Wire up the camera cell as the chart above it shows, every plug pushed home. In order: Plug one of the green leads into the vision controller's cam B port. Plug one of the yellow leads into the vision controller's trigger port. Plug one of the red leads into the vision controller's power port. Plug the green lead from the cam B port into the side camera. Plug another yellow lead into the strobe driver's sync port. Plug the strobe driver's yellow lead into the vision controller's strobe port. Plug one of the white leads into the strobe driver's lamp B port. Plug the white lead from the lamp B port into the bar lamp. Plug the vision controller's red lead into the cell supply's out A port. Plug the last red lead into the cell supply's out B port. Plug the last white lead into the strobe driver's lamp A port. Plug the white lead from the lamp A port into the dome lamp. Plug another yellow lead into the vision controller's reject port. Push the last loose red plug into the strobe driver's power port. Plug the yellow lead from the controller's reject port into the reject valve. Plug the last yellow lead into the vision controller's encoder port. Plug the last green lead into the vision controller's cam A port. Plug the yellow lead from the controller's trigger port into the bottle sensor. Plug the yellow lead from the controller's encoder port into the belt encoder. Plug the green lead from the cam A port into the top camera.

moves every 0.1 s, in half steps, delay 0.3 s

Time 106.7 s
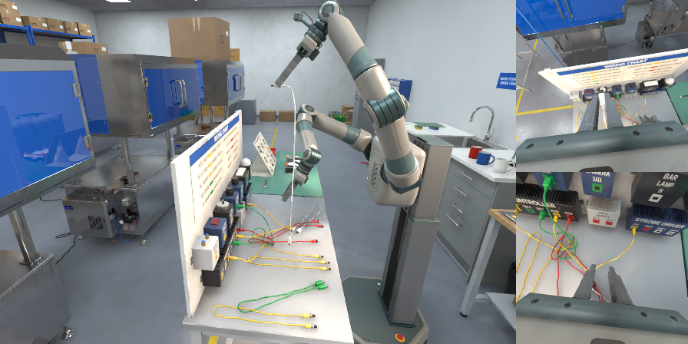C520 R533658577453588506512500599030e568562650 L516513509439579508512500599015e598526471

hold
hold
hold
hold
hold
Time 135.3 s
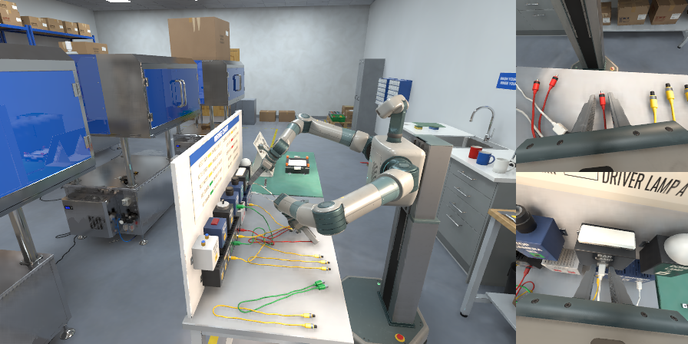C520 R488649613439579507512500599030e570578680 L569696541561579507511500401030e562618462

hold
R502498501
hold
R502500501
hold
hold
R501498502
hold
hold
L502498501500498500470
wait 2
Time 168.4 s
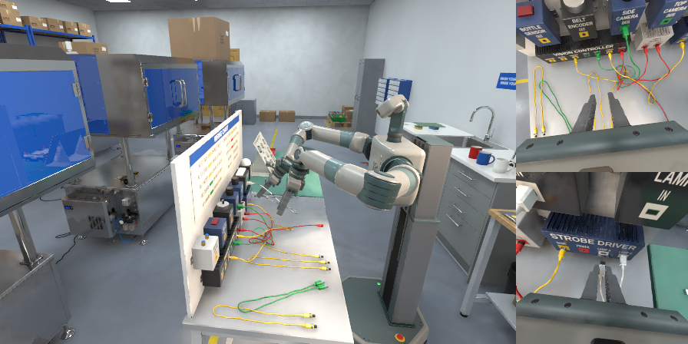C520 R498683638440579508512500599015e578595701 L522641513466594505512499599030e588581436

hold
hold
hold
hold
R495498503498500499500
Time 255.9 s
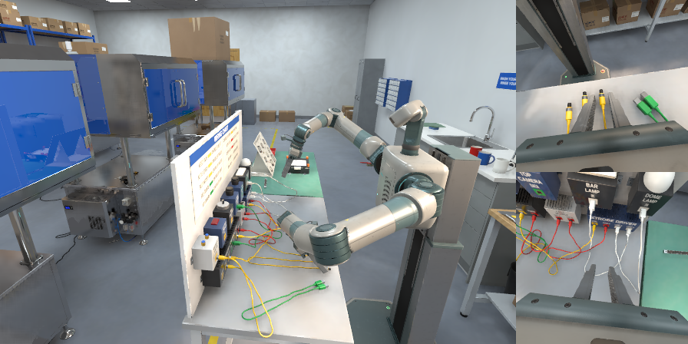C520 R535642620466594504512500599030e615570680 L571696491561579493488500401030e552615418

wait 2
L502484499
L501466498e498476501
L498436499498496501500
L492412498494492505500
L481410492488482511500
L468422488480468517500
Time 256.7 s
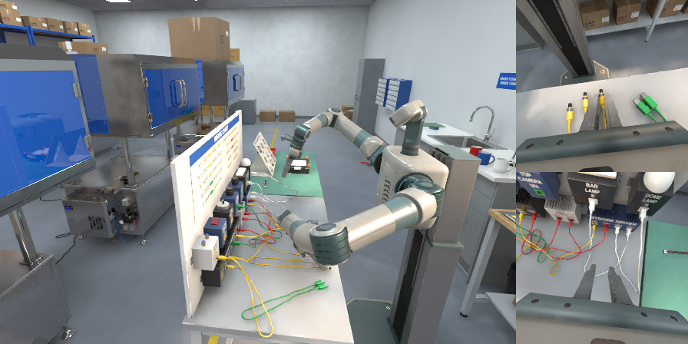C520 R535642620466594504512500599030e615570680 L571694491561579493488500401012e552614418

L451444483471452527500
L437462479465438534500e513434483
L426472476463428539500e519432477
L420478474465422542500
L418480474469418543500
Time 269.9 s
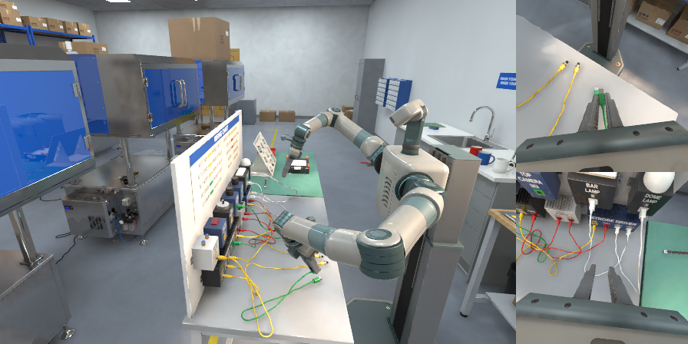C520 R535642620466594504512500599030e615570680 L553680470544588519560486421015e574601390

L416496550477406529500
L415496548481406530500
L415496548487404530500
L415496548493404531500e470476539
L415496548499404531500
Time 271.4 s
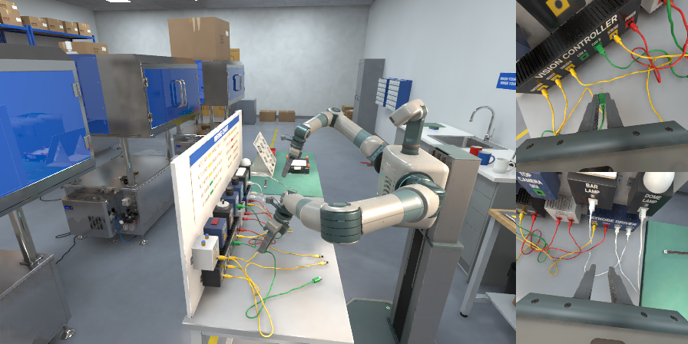C520 R535642620466594504512500599030e615569680 L504679497459591510553515583015e555594412

L417522519517472513500
L428526512510486509500e482530532
Re494500500 L443522508e486520527
L466514502
hold
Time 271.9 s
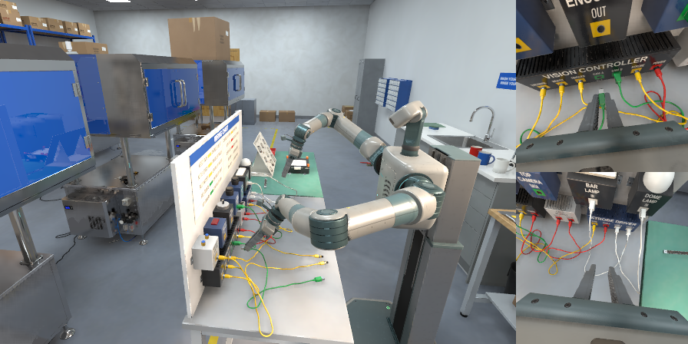C520 R535642620466594504512500599030e615570680 L486681505441580507514501599015e550604420

L494502498
hold
hold
L502498499
L502498499
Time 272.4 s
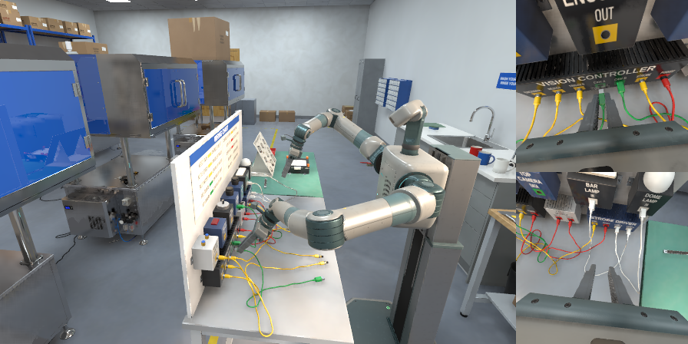C520 R535642620466594504512500599030e615570681 L480683505439579508512500599015e549606423

L496496499
L490496499
L487496500
L485498500
L485498500
L483498501
L480498503
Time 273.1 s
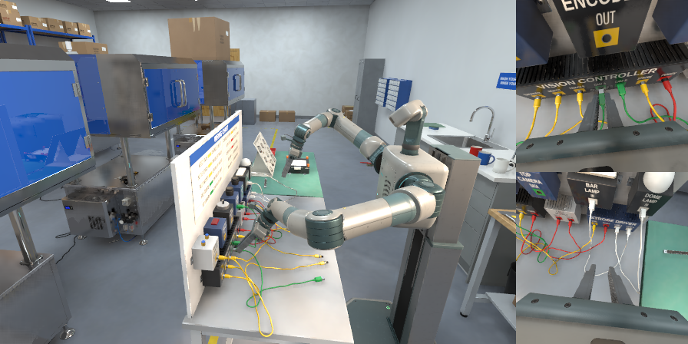C520 R535642620466594504512500599030e615570681 L478683505439579508512500599015e548606424

L474498503499498502500
L474498503
L477498501
L477498500
L485498500
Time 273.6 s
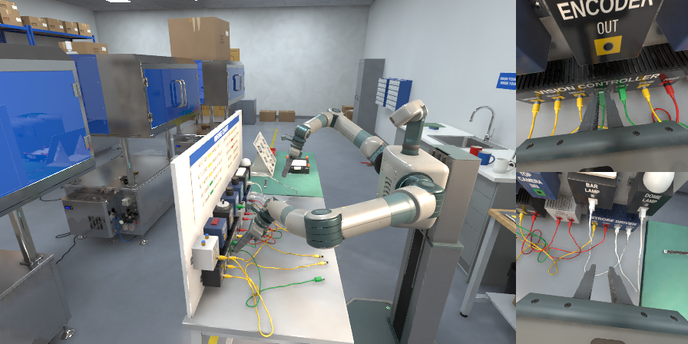C520 R535641620466594504512500599030e615570681 L475684506440580507512500599015e548606425

L492498498
L499498498
L501498496
L505498497
hold
hold
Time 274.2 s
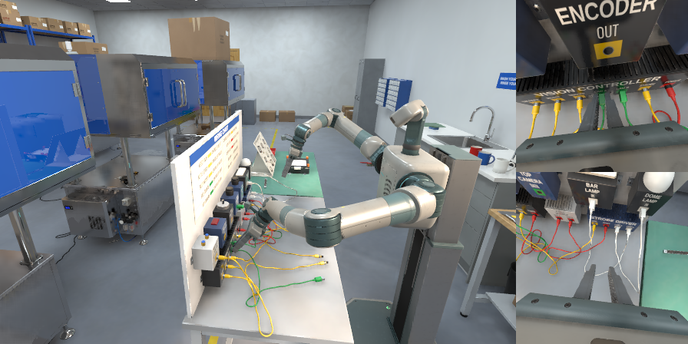C520 R535642620466594504512500599030e615570680 L474684506440580507512500599015e547607426

hold
hold
hold
L502498499500500500515
hold
hold
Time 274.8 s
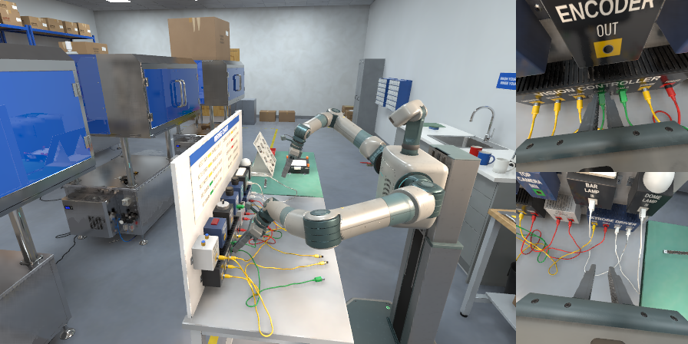C520 R535642620466594504512500599030e615570681 L474684506439579507512500599015e547607426

L502496499
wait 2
L507492498
L514480496e501484496
L528464496498504499500
L545446495495508496500
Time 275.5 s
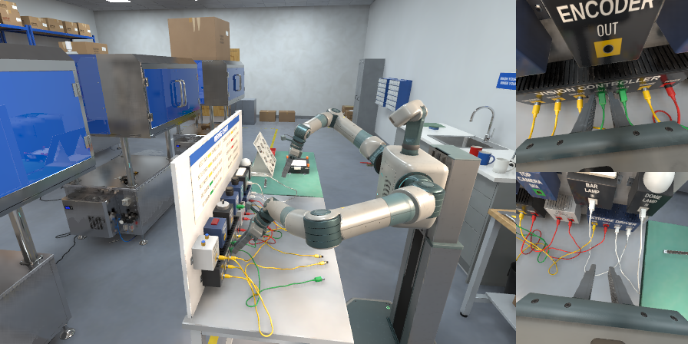C520 R535642620466594504512500599030e615570681 L474683506439579507512500599030e548607426

L559448499486518492500
L565464500475532486500
L567486505464548479500
L573500507456564472500e496444520
Re495496496 L580506511453576467500e496446528
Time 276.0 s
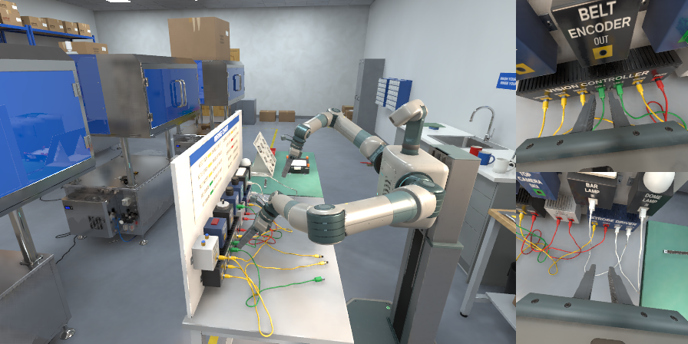C520 R535642620466594504512500599030e615570681 L481676506441580507518504598030e549601423

L585508510456582466500e493450529
L586508511458586465500
L587510509463588464500
L589510509467590463500
L590508508473592463500
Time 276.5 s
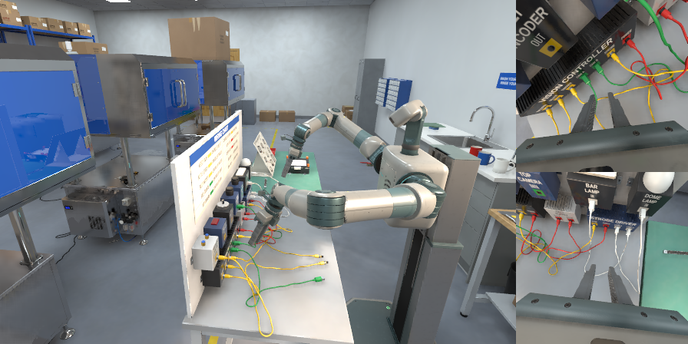C520 R535642620466594504512500599030e615570680 L496676507460592505562523575030e548591426

L590508508478594462500
L590508508484594462500
L590510508488594461500
L588508505493594460500e490514520
L588508505497594460500
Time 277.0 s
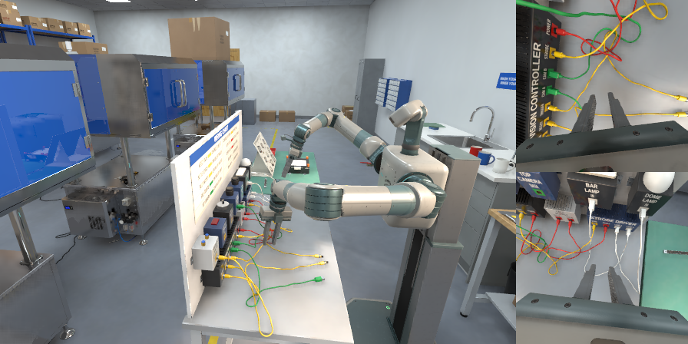C520 R535642620466594504512500599030e615570680 L513678509486599502597513519030e547587430

L588506505504594459500
L588506505508594459500
L589506503514594458500
L586506505519592458500
L587506503524590455500
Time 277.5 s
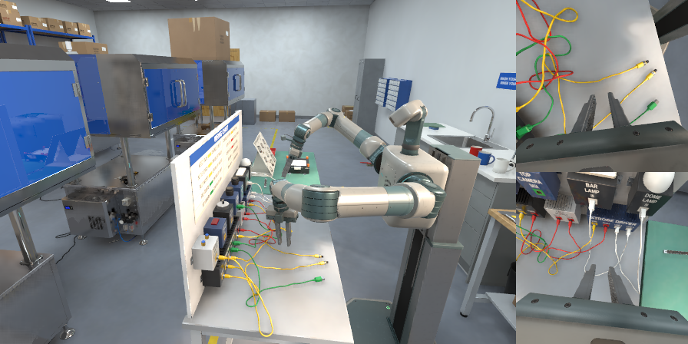C520 R535642620466594504512500599030e615570680 L531680511513599498589487456030e546590433

L586506505528588456500e491554518
L587506503534586456500
L582506503538582457500
L579506500540576457500
L566504501536562463500
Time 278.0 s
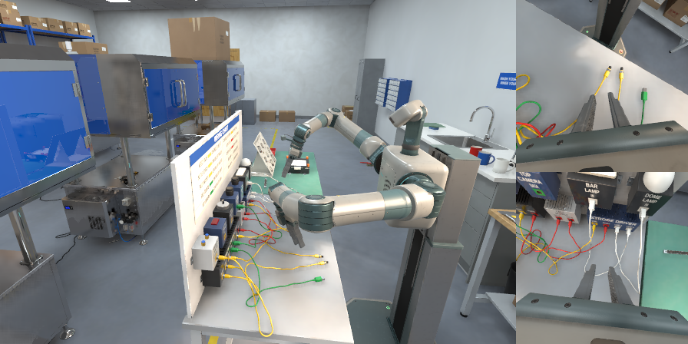C520 R535642620466594504512500599030e615570680 L548682512540592495539478411030e544600435

L550502500527546472500
L532500499518530482500
L519500499
hold
L504500499502502499500
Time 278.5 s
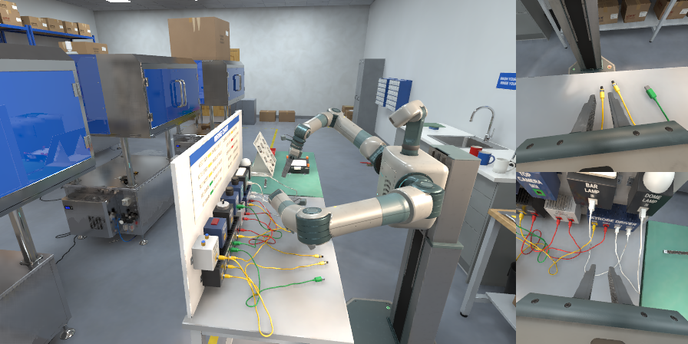C520 R535642620466594504512500599030e615570680 L561683512559580493492497400030e543611437

hold
L501498498
hold
L505504497
L509514497
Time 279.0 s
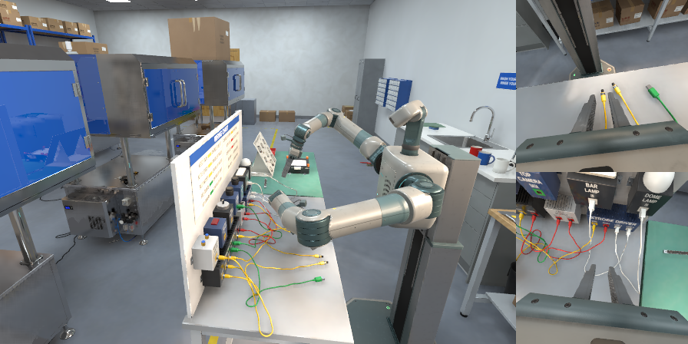C520 R535642620466594504512500599030e615570680 L562683513561579492487500401030e543613437

L520532495e502518501
L529554494e504530499
L531562493e504534501
L523558492
L514540496500500500500
L507522498
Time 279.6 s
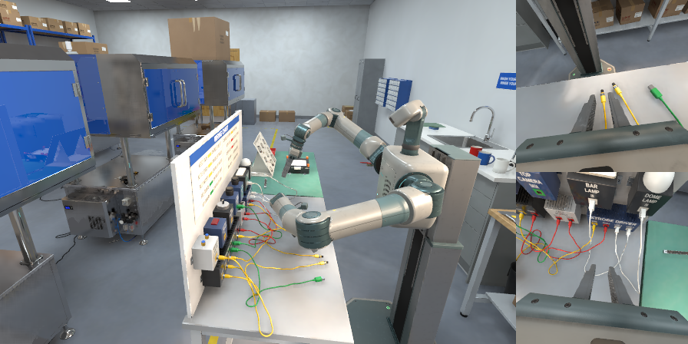C520 R535642620466594504512500599030e615570680 L564687512561579492487500401030e544615437

hold
hold
hold
hold
L501498498500500500470
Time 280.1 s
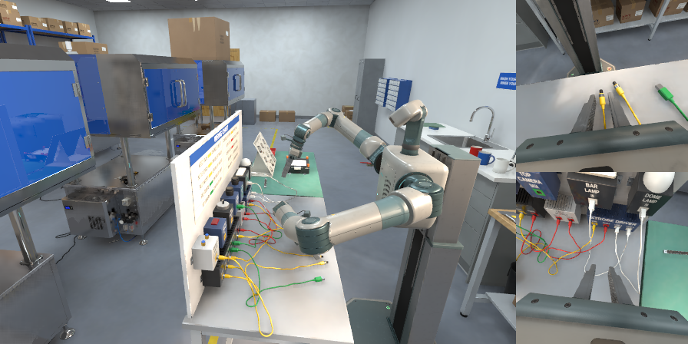C520 R535642620466594504512500599030e615570680 L567696512561579492487500401030e544620437

hold
hold
hold
hold
hold
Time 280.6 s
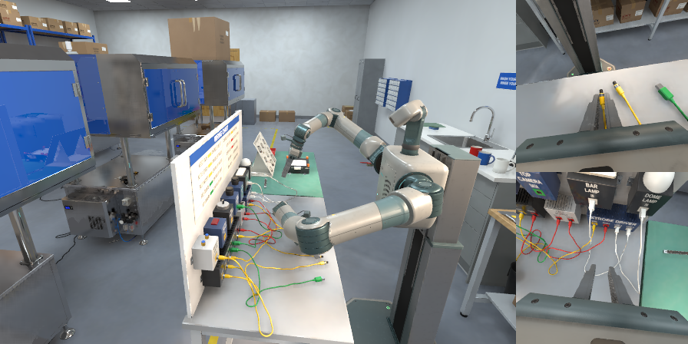C520 R535642620466594504512500599030e615570680 L567696511561579492487500401013e544620437

L502484499
L502464499
L498428499497496503500
L493400502494490507500e495432494
L483388508486476513500
L471390514477462520500
L458398521468444530500
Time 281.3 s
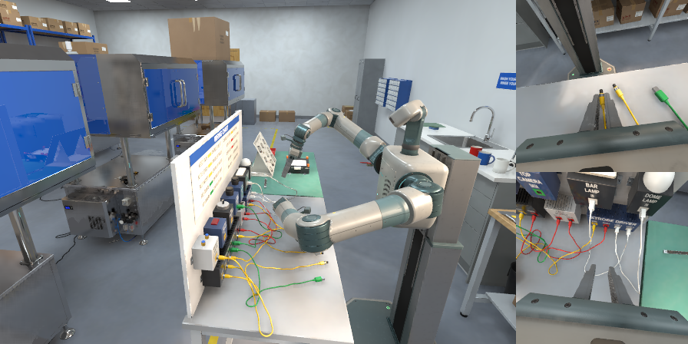C520 R535642620466594504512500599030e615570680 L567691512561579492488500401013e544617436

L446402526464432537500
L440404528463422541500e505380518
L437406529467416542500e511378520
L435408531471414543500e517378522
L435408531475412543500e521384521
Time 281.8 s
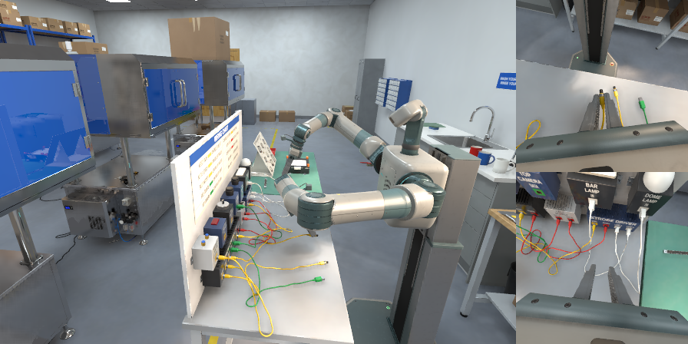C520 R535642620466594504512500599030e615570680 L559668515547588494522482404013e543598436

L433406530479410542500e525388522
L433406528486408542500e529394521
L433406528489406543500e533396522
L431404528494406542500e537400523
L431404528500404542500e539406524
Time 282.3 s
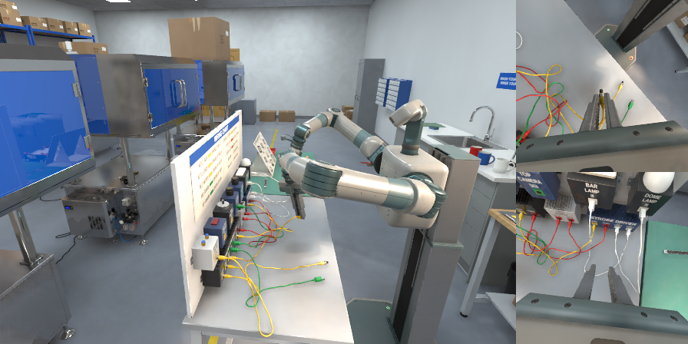C520 R535642620466594504512500599030e615570680 L546650522523597497577480439013e547574440

L431402528505406539500e541410524
L432404526512406539500e543414523
L432402526516406538500
L432402526522406538500
L433402524527408537500
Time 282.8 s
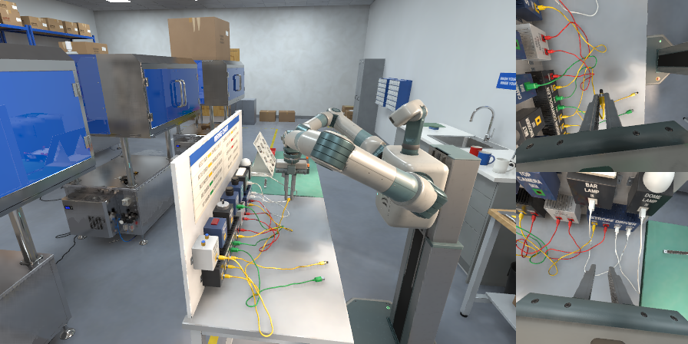C520 R535642621466594504512500599030e615570680 L532632528495600501600505500013e554554445

L433402524531410536500
L433402522535410535500e546438528
L433400522539412537500
L434402520544414536500
L439418509547422533500
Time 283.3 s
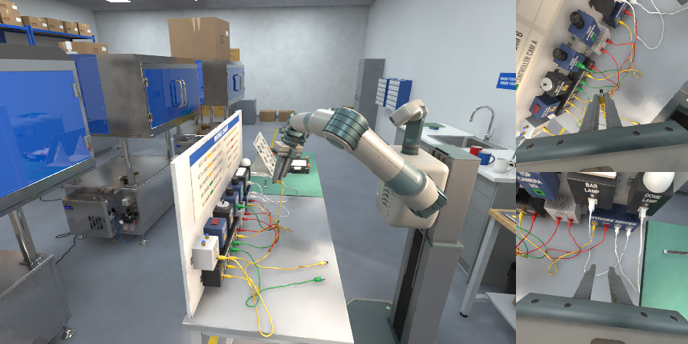C520 R535642620466594504512500599030e615569680 L518613533469595505576522562013e563539449

L442440493545432530500
L448480466539446524500
L452520436530460517500
L460560409520476510500e494526434
L466588390511486505500
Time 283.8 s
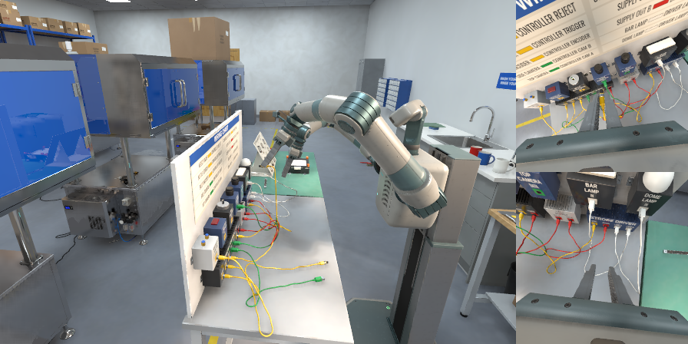C520 R535642621466594504512500599030e615570680 L505597536445583507527510596013e571529452

L472606381
L475614378
L478618377e473596392
L478618377e475610388
L476618376e476628383
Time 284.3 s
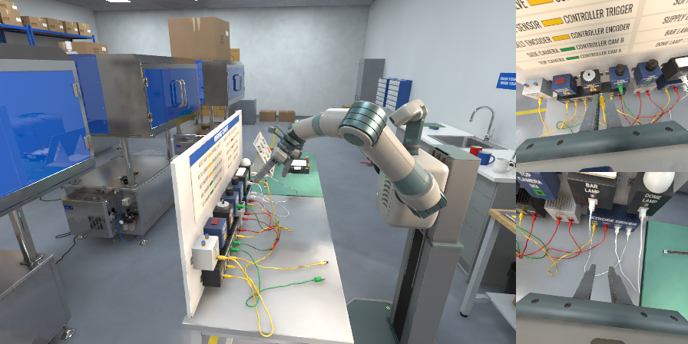C520 R535642620466594504512500599030e615570680 L496611517439579508512500599013e571534439

L476616376
L473614379e496630394
L468608388e503618411
L449588412
L433562438499500502500
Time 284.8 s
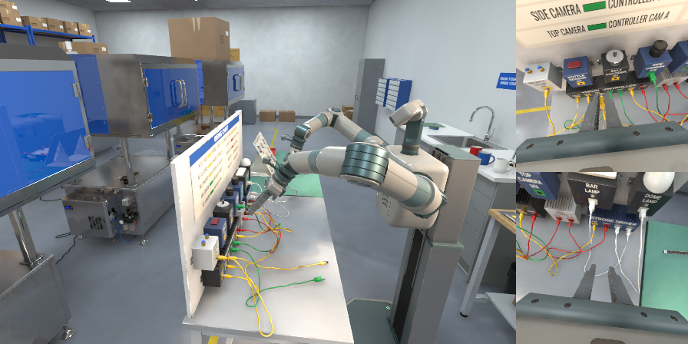C520 R535642620466594504512500599030e615570680 L491634493439579508512500599013e567554416

L430534469
L441516489
L463504498
hold
hold
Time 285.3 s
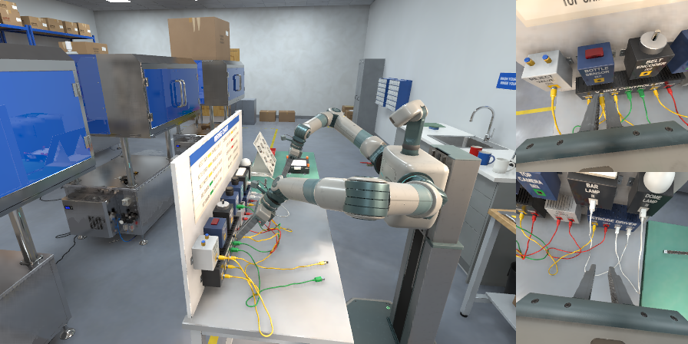C520 R535642620466594504512500599030e615570680 L480649479439579508512500599013e567572405

hold
hold
hold
L496498501
L491498503
L488498505
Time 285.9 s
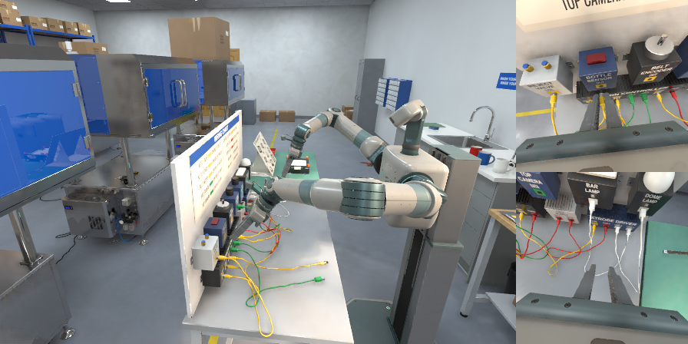C520 R535642620466594504512500599030e615570680 L476650479439578508512500599013e565573407

L487498502
L485498502
L483498501e489496517
L480496503
L478496504
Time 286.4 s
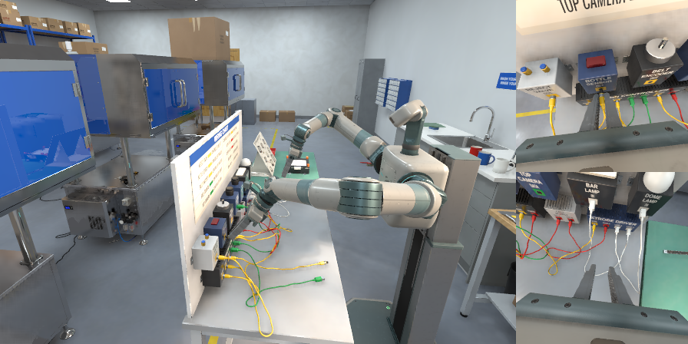C520 R535642620466594504512500599030e615570680 L474650480439579508512500599013e564573408

L476498503
L476498503
hold
hold
L492496500
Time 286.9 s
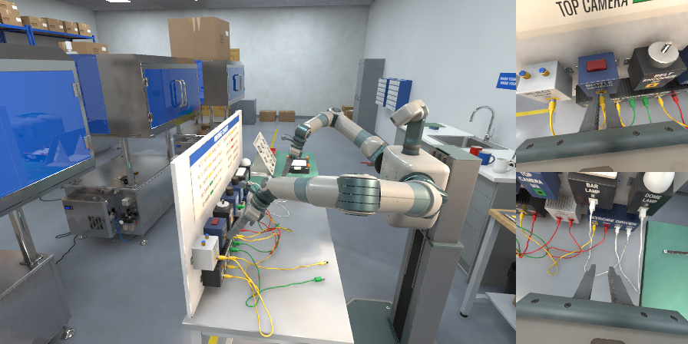C520 R535641620466594504512500599030e615570680 L472650480440580507512500599013e562572410

L498496499
L502496499
L504496499
hold
hold
hold
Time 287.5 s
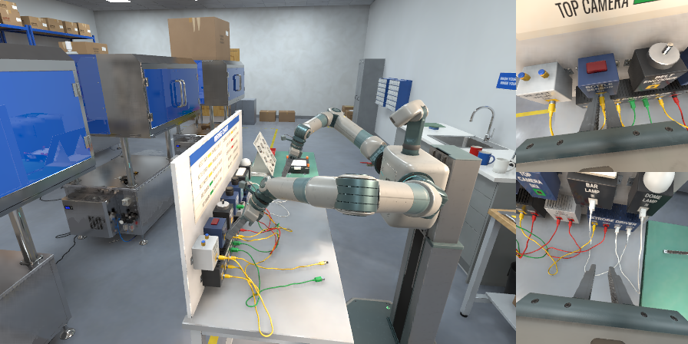C520 R535642620466594504512500599030e615570680 L471650480439579507512500599013e562573410

hold
hold
L504496501500500500517
hold
hold
hold
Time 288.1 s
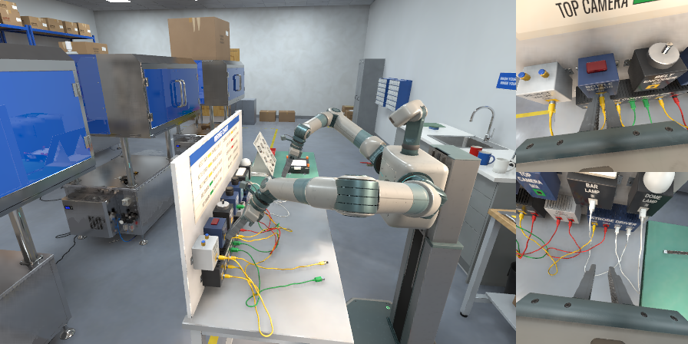C520 R535642620466594504512500599030e615570680 L471650480439579507512500599013e562573410

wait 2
L507492498
L513482498
L528464496498502499500
L547446497495506496500
L562442502488518492500e526460489
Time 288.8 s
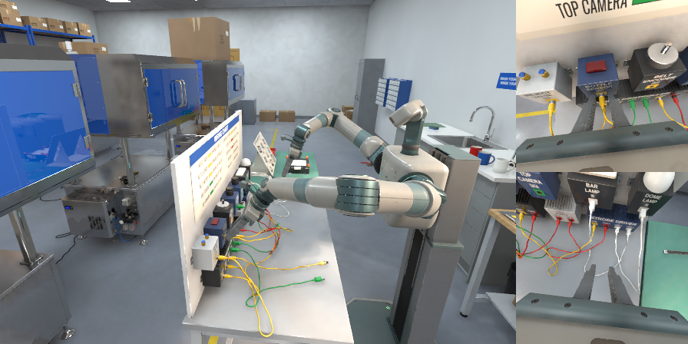C520 R535642620466594504512500599030e615570680 L471649480439579507512500599030e563572410

L569452508479532486500e524454497
L576474512471548479500e515460505
L584492519466562473500e507470510
L593506523463574468500e502476513
L599514525464582466500
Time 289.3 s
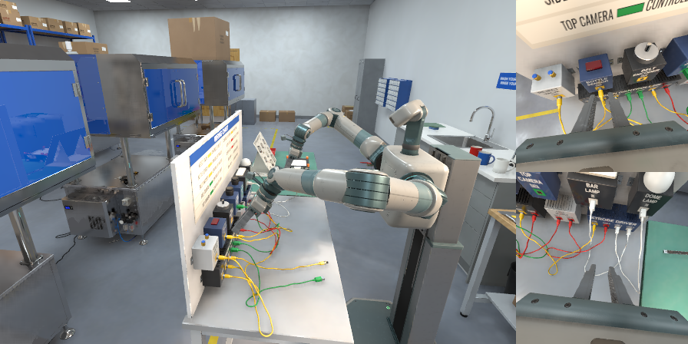C520 R535642620466594504512500599030e615570680 L480641480442581508520505598030e567567407

L603522526468586466500
L603526526473588465500
L603534524479590467500
L603538524483592466500
L604542522489592467500e479530508
